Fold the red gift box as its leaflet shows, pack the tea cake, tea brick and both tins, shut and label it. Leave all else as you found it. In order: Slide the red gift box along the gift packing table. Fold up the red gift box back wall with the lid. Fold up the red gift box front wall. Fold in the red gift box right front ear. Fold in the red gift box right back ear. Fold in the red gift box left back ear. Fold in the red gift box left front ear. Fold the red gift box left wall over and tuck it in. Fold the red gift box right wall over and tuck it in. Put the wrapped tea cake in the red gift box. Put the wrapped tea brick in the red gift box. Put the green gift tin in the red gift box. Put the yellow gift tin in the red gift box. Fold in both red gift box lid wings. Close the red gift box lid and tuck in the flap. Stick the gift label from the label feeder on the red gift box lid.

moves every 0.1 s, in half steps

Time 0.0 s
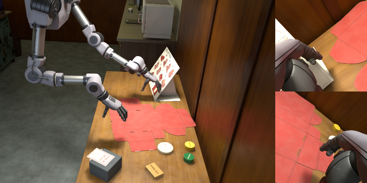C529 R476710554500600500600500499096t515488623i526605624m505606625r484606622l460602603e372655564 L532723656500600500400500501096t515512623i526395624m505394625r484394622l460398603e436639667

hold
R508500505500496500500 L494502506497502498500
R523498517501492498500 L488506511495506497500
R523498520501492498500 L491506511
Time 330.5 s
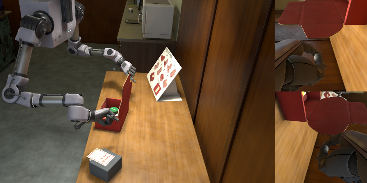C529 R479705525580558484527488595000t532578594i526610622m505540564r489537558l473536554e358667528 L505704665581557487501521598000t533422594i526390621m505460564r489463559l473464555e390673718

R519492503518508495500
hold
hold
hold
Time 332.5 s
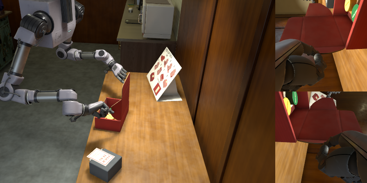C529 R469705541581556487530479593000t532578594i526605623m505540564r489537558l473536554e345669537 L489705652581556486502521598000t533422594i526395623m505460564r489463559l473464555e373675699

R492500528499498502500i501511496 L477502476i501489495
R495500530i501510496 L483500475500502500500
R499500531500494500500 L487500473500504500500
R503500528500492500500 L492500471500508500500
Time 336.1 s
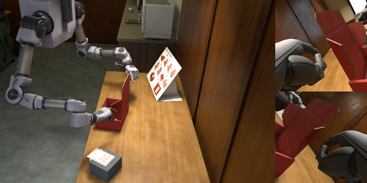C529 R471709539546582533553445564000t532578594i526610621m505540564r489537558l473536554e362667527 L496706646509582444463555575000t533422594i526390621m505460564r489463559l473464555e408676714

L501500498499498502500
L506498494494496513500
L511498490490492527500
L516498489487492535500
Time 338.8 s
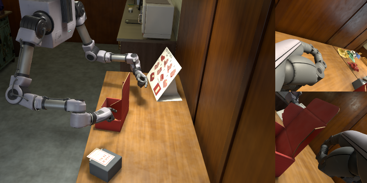C529 R471709539546582533553445564000t532578594i526610621m505540564r489537558l473536554e362667527 L507702635459524412409491541000t533422594i526390621m505460564r489463559l473464555e425677702

Lt497528524i500502501m500500523r501503514l501502505
Lt490557531i500504502m500474552r500491545l501502527
Lt487572522i499505503m500441555r497453561l496478550
Lt485564506i500503502m500442535r495436547l488439544
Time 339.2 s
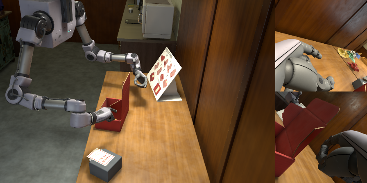C529 R471709539546582533553445564000t532578594i526610621m505540564r489537558l473536554e362667527 L507702635459524412409491541023t527460623i526392623m505451605r490463590l474468572e425677702

Lm500462509r496447518l487434520
Lt495518496m500481500r498475501l491459499
Lr499486498l497484494
Ll499494497
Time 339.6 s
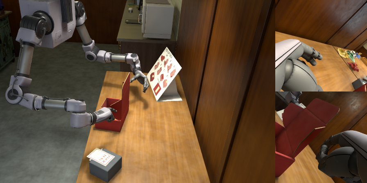C529 R471709539546582533553445564000t532578594i526610621m505540564r489537558l473536554e362667527 L507702635459524412409491541096t515512623i526395624m505395626r484399623l461401605e425677702

R499500502 Lt500498500i499505501m500502499r500499499l499498499
R491500513500502500500 L498500492t500496501i499509501m500505499l500502501
R484500525 L494498484499502497500t500494501m500504500
R482500529 L485498483t500492501i499505500m500505500r500504500
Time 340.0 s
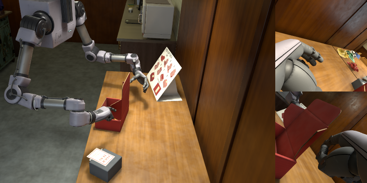C529 R470709541546582533554445564000t532578594i526610621m505540564r489537558l473536554e359667528 L506702633458524412409492541094t515509624i525402625m505398625r484398622l461400604e424677700

R487500525 L478500486i500505500m500506500
R490500522 L476500489t500495500i499505500m500505500r500504500
R490500520 L476500489t500495500i499505500m500505500r500504500l499497499
R491500518 L478500490t499495500i499505500m500505500r500504500
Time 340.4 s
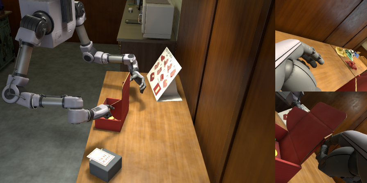C529 R467709547546582533554445564000t532578594i526610621m505540564r489537558l473536554e356668530 L501702630458525413409492541079t516500624i525409625m505405625r485403622l461400604e420678699

R491500518 L476500489t499495500i499505500m500505500r500504500
R493500519 L476498489t500495500i499505500m500505500r500504500
R495500518 L479500489t500495500i500505500m500505500r500504500
R497500519 L481500485t500496500i500505500m500505500r500504500
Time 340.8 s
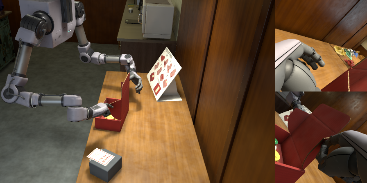C529 R465709550546582533554445564000t532578594i526610622m505540564r489537558l473536554e354669533 L496702628458525413409493541066t515494624i524415625m505411625r485408622l461400604e415680698

R497500519 L482500484t500496500i500505500m500505500r500504500
R497500519 L482500484t500496500i500505500m500505500r500504500
R500500519 L484500485t500496500i500505500m500505500r500504500
R501500517i500501499 L486498484t500496500i500505500m500505500r500504500
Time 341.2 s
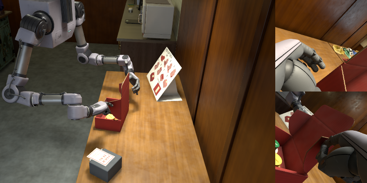C529 R465709554546582533554445564000t532578594i526609622m505540564r489537558l473536554e353671536 L493701625458525413409492541057t514491624i523421625m505416625r486412622l461400604e411681695

R502500515 L488498485t501496500i500505500m500505500r500505500
R503500514i500502499 L490500486t501496500i500505500m500505500r500505500
R504500512 L491500492t501496500i500505500m500505500r500505500
R505500510i500501500 L493500496t501497500i500505500m500505500r500505500
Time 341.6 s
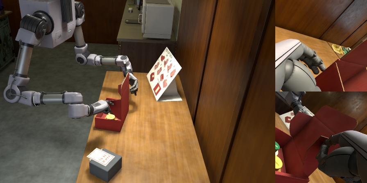C529 R465709557546582533554445564000t532578594i526609621m505540564r489537558l473536554e353672540 L491701622458525413409492542044t515485624i523427625m505424625r486419622l461399604e409681693

R504500509i500502499 L494500498t500497500i500505500m500505500r500505500
R501500506 L495500490t500497500i500501500m500505500r500505500
L494498480m500505500r500505500
Ri500502500 L497498472t501496500i500499500m500505500r500506500
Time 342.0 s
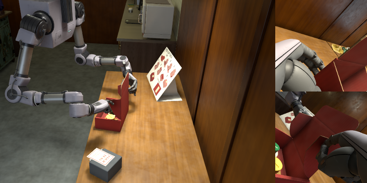C529 R466709559546582533553444564000t532578594i526609621m505540564r489537558l473536554e354673541 L490701620458525413409492541039t514483624i523429625m505429625r487425622l461399604e408681691

L499500471t501501500i500501500m500499500r501506500l500501500
Ri500502500 L502500475t501493499i500504499m500500499r501508500
Ri500503499 L503500481l500501501
L504500483i500504499m500502499r500505500l500502501
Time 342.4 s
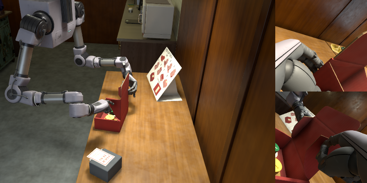C529 R466709558546582533553444564000t532578594i526610622m505540564r489537558l473536554e354673541 L490701616458525413409493542034t514480624i522432625m505430624r487433622l461403606e408682686

L504500486m500502500r500502499
Ri500503499 L503500488t501496500i500502500r500502499l500499500
L503500488i500502500l500499500
L505500489t501496500m500502500l500501500
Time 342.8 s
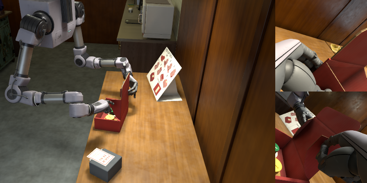C529 R466709558546582533554444564000t532578594i527611621m505540564r489537558l473536554e354673541 L491701613458525413409492542029t515477624i522435624m505432624r488436621l461403606e409682683

Ri500503499 L505500492i500502500l500501500
Ri500503498 L506500494t501495499i500503500m500503500l499498499
L504500493t501494499i500504500l502509503
L504498493t501493499i500504499m500503500
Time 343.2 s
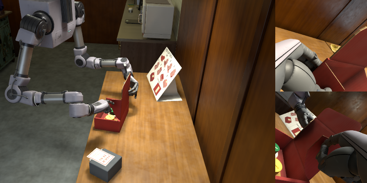C529 R466709559546582533554444564000t532578594i527612621m505540564r489537558l473536554e354673541 L492701612458525413409492542024t515475623i522437625m505435624r488436621l462405606e410682681

Ri500500499 L506498494t500492499i500504499m500503500
L505500496t501491499i500505499m500503500l501504501
L505500496t501491498i500506499m500503500r500501500
Ri500502500 Lt501490497i499507498m500503499
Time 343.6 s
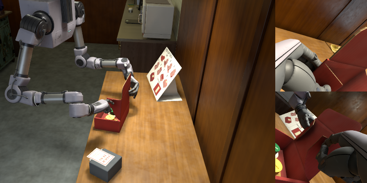C529 R466709558546582533553444564000t532578594i527611620m505540564r489537558l473536554e354673541 L493701611458525413409492541015t515470623i522440624m505438624r488436621l464414609e411682680

Ri500503500 Lt501490497i499508498m500504499l500501500
Ri500502500 Lt501490497i499508498r500501500
Ri500499501 Lt500494499i500506499
Lt500494499m500502500l500501500
Li500505499r500501500
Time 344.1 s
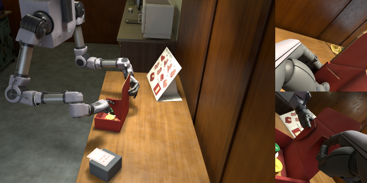C529 R466709559546582533553444564000t532578594i527611621m505540564r489537558l473536554e354673541 L493701611458525413409492541006t515465622i521445624m505443623r488438621l464416609e411682680

Ri500499500 L497500501499500497500t501492498i500505499m500502500
R489506498500502500500 L488500500498500489500t501490497i499507498m500503500r500501500l500501500
R479510496500504500500 L480502501495500478500t501487495i499509497m500504499r500502500
R472514499 L473506504496500473500t502484494i499511496l500501500
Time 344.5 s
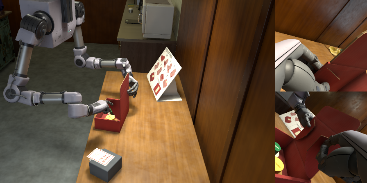C529 R464710558547582532554444563000t532578594i526609622m505540564r489537558l473536554e351672540 L491701611460526412409501541005t515465623i521445624m505444624r488439621l464417609e408682681

R476514504 L473508504496500473500t502482493i499511495m500504498r500502499l500501500
R478516505i500502500 L473508504494500472500t502480493i499513495m500506498r500502499l500501500
R478518505 L473510504494500472500t502479492l500501500
R479520503i500502499 L473512504497500472500t502478491i499515494m500506498l500501500
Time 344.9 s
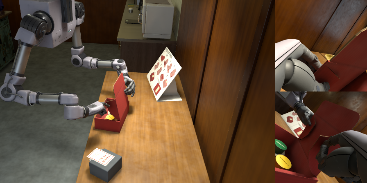C529 R459713559547582532554444563000t532578594i526610622m505540564r489537558l473536554e347670540 L487702612466530411410518540004t515464623i521445624m505445624r488441620l465418609e403682684

R481520504i500502499 L475514503497502472500t502477490i499516493m500507497r500501500l500501500
R482520503 L475514503496502473500i499517492m500508496l500501500
R482522503 L475516503496500473500t502476489i499518492l500502500
R483522504 L475518503496500473500t502475488r500501500
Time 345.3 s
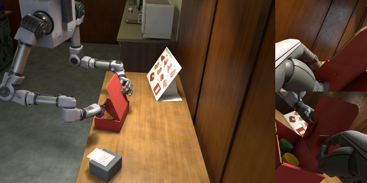C529 R455718559547582532554444563000t532578594i527611621m505540564r489537558l473536554e344670541 L482703613473533410417540539003t515464623i521445625m505445624r488442620l465420609e399682687

R486522503 L475520503496500473500
R487522501 L477520502496500473500t502474488m500508496r500501500l500502500
R487522499i500501499 L477522502497502472500
R490514486 L480522501497502472500
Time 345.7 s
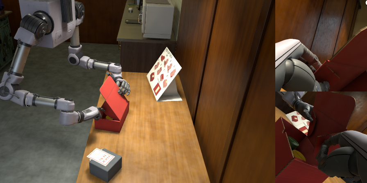C529 R452722560547582532554444563000t532578594i526610621m505540564r489537558l473536554e343670542 L478706614479534408425555537003t515463623i521445625m505445624r488443620l465421609e397682690

R492504469i500501499 L483522501496500473500r500501500l500502500
R490492449 L488516500496500483500
R493480444498498499500
R517456466490488496500 Lt502475488i498519491r500501500l500502500
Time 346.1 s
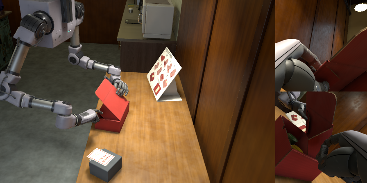C529 R450721551547582532554444563000t532578594i527611621m505540564r489537558l473536554e343665532 L475708614484534407434567535003t515463623i521445625m505445624r488444620l466423609e397681691

R541434495484476492500i500499501 L501506498
R549430517480470490500
R538440522479470492500 Lm500509496r500501500l500502500
R528446530478470490500
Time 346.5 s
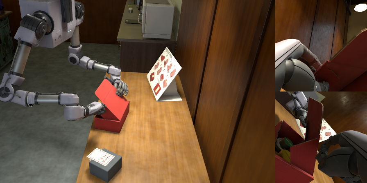C529 R458708553546583530537451579000t532578594i526610621m505540564r489537558l473536554e351666529 L475709614484534407434567535003t515463623i521445625m505445624r488445620l466425609e397681691

R523450534477470492500
R516452541477470492500 Lm500509495r500502500l500502500
R513454546478470490500
R508452555479470489500
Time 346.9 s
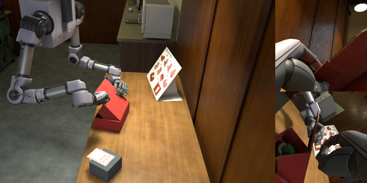C529 R462698561546585526514464592000t532578594i526610622m505540564r489537558l473536554e360672536 L475709614484534407434567535003t515463623i521445625m505445624r489445621l467427609e397681691

R504452557479470489500 L500504500r500502499l500502500
R498450558477472488500
R494450558477472488500
R494462543483478494500 Ll500502500
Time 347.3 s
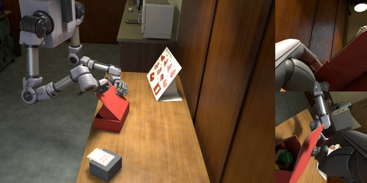C529 R462688571548585522494478597000t532578594i526610622m505540564r489537558l473536554e371679553 L475709614484534407434567535003t515464623i521446625m505445624r489446621l467429609e397682691

R494476527489486498500
R497488512494492498500
R498496503 Lt502475489l500502500
hold
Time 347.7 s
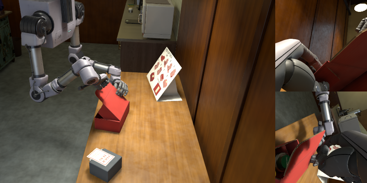C529 R461684577549585520484486598000t532578594i526610622m505540564r489537558l473536554e376681561 L475709614484534407434567535003t515464623i521446625m505445624r489446620l467431609e397681691

hold
R492508502 Lm500509495l500502500
R482518503500502500500
R472528503502506501500
